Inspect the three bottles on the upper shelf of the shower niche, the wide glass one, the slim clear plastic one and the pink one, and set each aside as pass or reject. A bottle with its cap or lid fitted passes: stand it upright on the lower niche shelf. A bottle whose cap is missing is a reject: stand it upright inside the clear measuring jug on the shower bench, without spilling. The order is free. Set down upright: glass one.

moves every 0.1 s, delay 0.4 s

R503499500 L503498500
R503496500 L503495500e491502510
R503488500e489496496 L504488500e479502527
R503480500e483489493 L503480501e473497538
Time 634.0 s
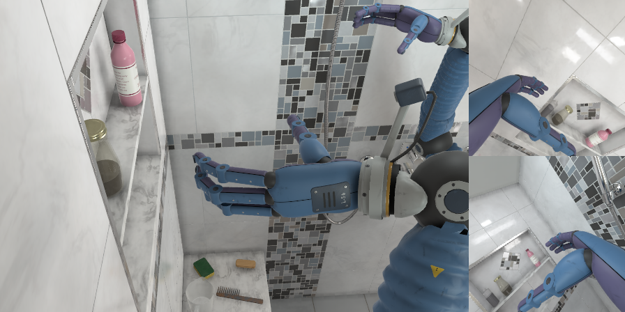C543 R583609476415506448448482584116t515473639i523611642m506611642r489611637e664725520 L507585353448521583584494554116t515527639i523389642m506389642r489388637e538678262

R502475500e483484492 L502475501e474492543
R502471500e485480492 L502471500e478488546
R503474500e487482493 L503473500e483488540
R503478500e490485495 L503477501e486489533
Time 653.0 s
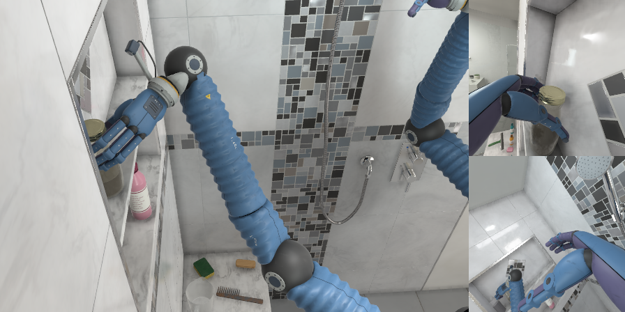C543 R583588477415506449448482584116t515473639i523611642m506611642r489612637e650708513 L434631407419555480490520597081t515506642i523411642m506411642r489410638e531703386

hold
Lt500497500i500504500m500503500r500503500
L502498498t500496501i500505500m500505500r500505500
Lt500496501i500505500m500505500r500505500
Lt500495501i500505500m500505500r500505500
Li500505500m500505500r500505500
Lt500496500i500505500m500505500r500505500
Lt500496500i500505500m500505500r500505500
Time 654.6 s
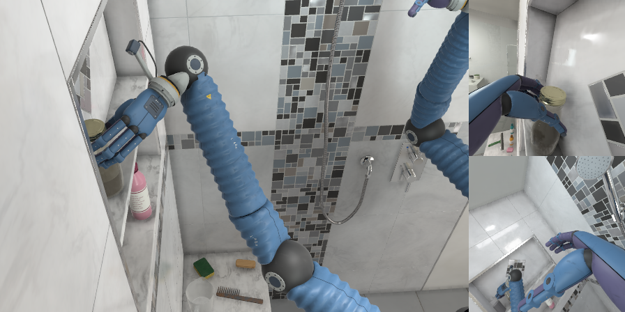C543 R583588477415506449448482584116t515473639i523611642m506611642r489612637e650708513 L435631407419555480490520597060t515497643i523424642m506421642r490422638e531703386

L511489498m500511498
L524486499t501481501r500505499
L540489500m500511497
L551495502
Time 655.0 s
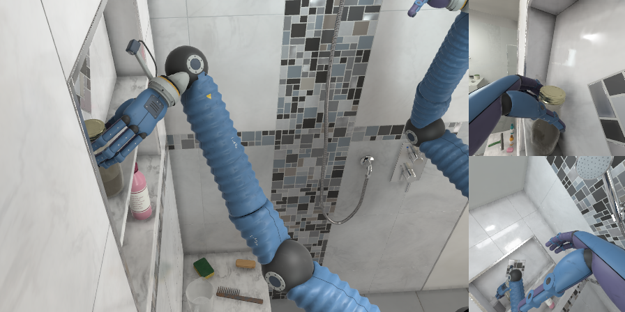C543 R583588477415506449448482584116t515473639i523611642m506611642r489612637e650708513 L435631407419555480490521597054t515491645i523424642m506420642r489422638e531703386

L556500503e509527519
L547514502e512538523
L529534500500501499500e508551519
L512550499e502557511
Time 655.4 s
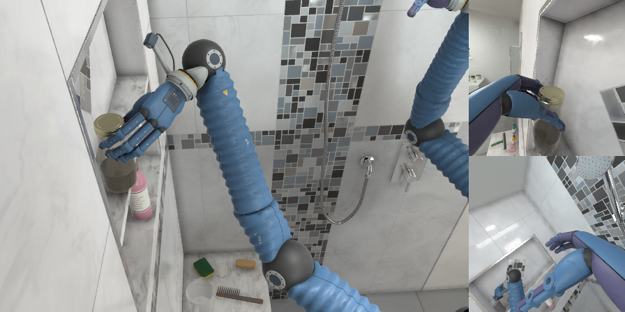C543 R583588477415507448448482584116t515473639i523611642m506611642r489612637e650708513 L446627407418554480490520597053t515490645i523424642m506421643r489423637e532704388

L503555497499501498500
L500556496499502498500e504560504
L500554496e509557506
L503554498500501499500e508555501
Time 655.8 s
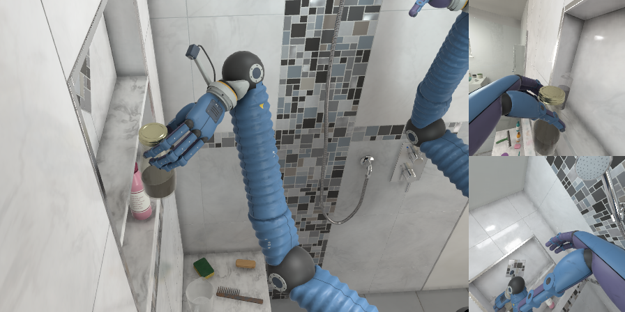C543 R584588477415506448448482584116t515473639i523611642m506611642r489612637e650708513 L463637409418554482492520598053t515490645i523424642m506421643r489423637e535720395

L503556498500501498500
L502554498500502498500
L501555498
L500552498500501499500
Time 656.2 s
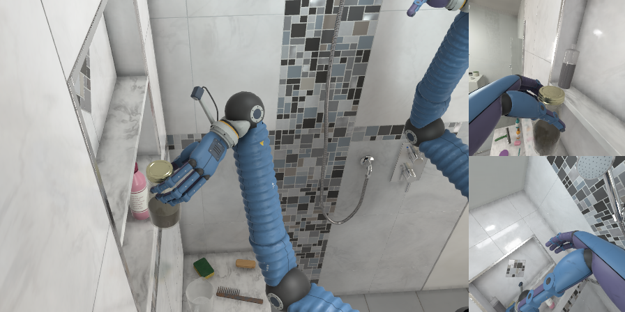C543 R583588477415507448448482584116t515473639i523611642m506611642r489612637e650707513 L463661408418555484495520598053t515490645i523424642m506421643r489423637e536744397

L500546497500502499500
L501535497e507532492
L502523498
L502512498500500499500
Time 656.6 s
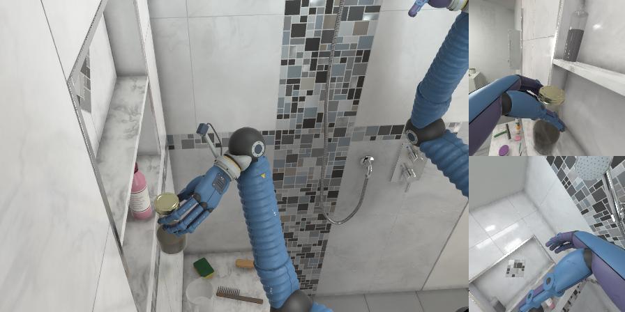C543 R584588477415506449448482584116t515473639i523611642m506611642r489612637e650708513 L464685408419557486498521598053t515490645i523424642m506421643r489423637e540767395

hold
hold
hold
L491499497
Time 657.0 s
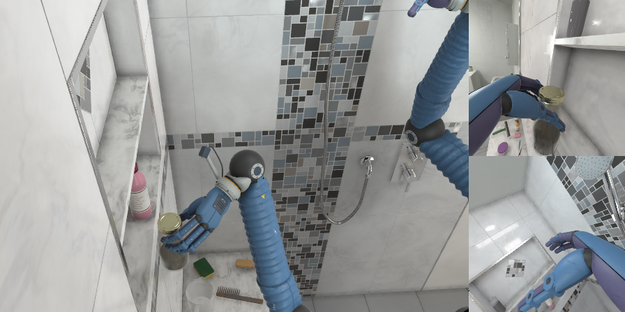C543 R583588477415506448448482584116t515473639i523611642m506611642r489612637e650708513 L464699408419557488500521598053t515490645i523424642m506421643r489423637e543782392

L480500497
L471500496
L466500495
L464501495
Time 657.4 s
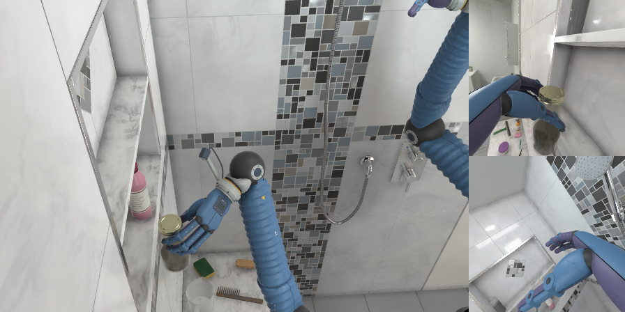C543 R583588477415506449448482584116t515473639i523611642m506611642r489612637e650708513 L463700408419558488500521598053t515490645i523424642m506421643r489423637e543783392

L464502496
L467502496
L471503496
L483506497t501482501r501503500
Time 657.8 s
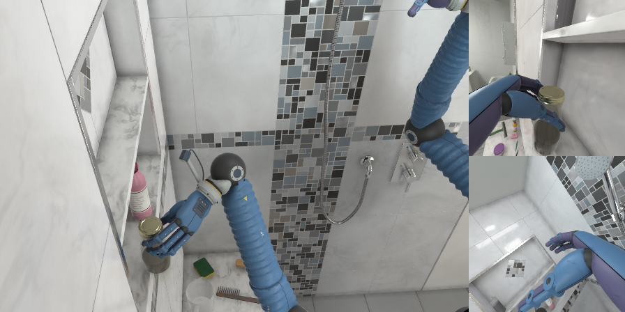C543 R583588477415506449448482584116t515473639i523611642m506611642r489612637e650708513 L450701407420558488500521598053t515490645i523424642m506421643r489423637e540780390

L493508498
hold
hold
hold
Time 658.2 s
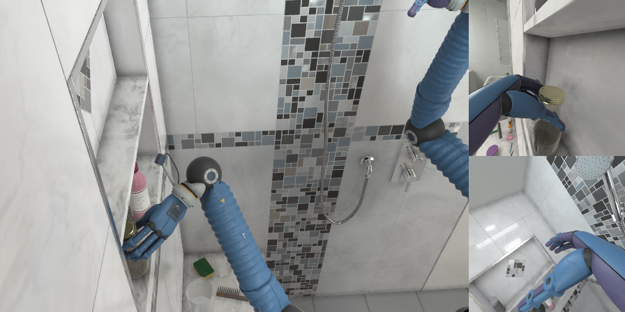C543 R583588477415506449448482584116t515473639i523611642m506611642r489612637e650708513 L437704406420558487500521598053t515490645i523424642m506421643r489423637e537776388

L501499498
hold
Lt501491501i499507499m500505499r500502500
Lt499500500i499500500m499500500r499500500
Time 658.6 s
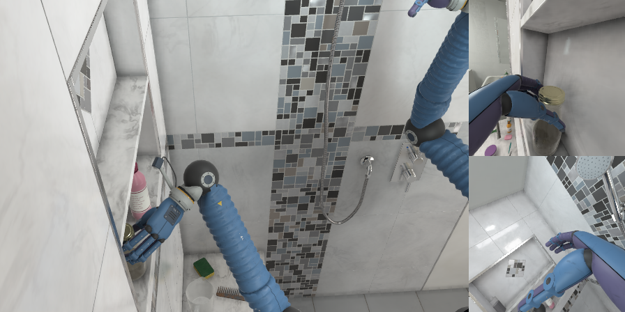C543 R583588477415506449448482584116t515473639i523611642m506611642r489612637e650708513 L436706406419558488500521598053t515490645i523424642m506421643r490423638e537777387

Lt500501500i500499500m500499500r500499500
hold
Lt500499500i500499500m500499500r501498500
Lt499500500i500499500m500499500r500498500
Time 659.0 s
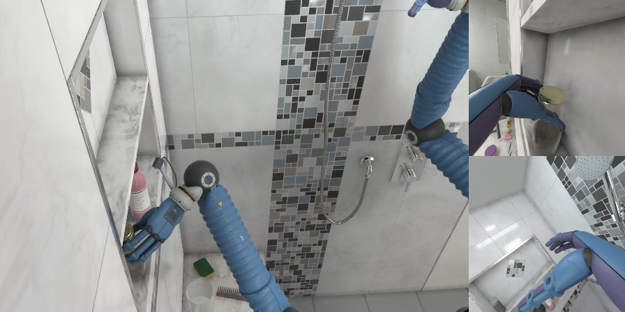C543 R583588477415506449448482584116t515473639i523611642m506611642r489612637e650708513 L436706406419558488500521598053t515491645i523424642m506421643r490423638e537778387

Lt500504500i500495500m500495500r500495500
Lt500510498i500490500m500493500r500492500
Lt500513496m500493499r500491500
Lt500509497
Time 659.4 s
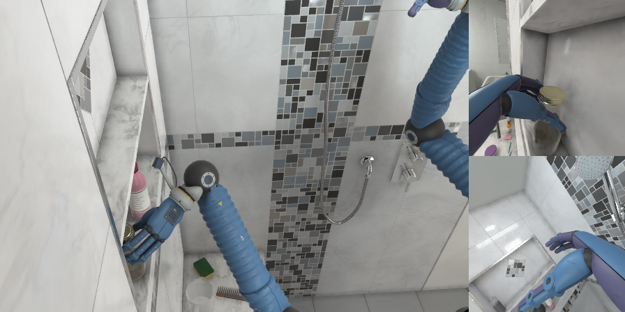C543 R583588477415506449448482584116t515473639i523611642m506611642r489612637e650708513 L436706406419558488500521598058t515494645i523422643m506419643r490421638e537778387

L505498497t500503498m500499499
L512496495t500499500
L522492493e502507498
L531489491
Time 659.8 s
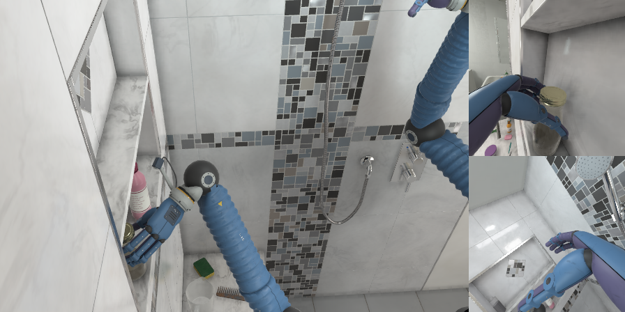C543 R583588477415506448448482584116t515473639i523611642m506611642r489612637e650708513 L436706406419558488500521598078t515505642i523413643m506412642r490412638e537778387

L538487491
L543486494
L543485496
L539486496
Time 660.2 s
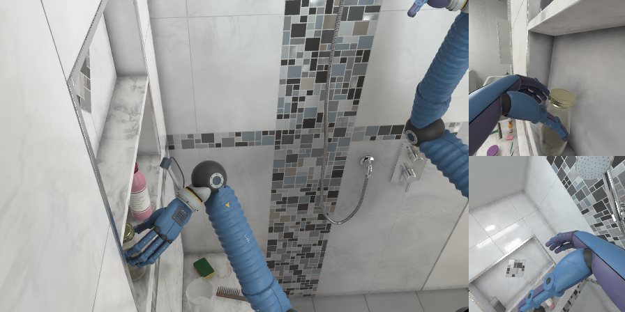C543 R583588477415506448448482584116t515473639i523611642m506611642r489612637e650708513 L442704405419558488500521598078t515505642i523412643m506412642r490411638e537779387

L530489496
L520492497
L511495498
hold
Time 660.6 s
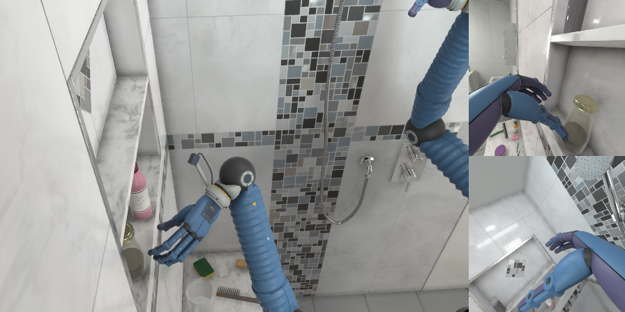C543 R584588477415506448448482584116t515473639i523611642m506611642r489612637e650708513 L460699403419558488500520598078t515505642i523412643m506412642r490411638e540782389

hold
hold
hold
hold
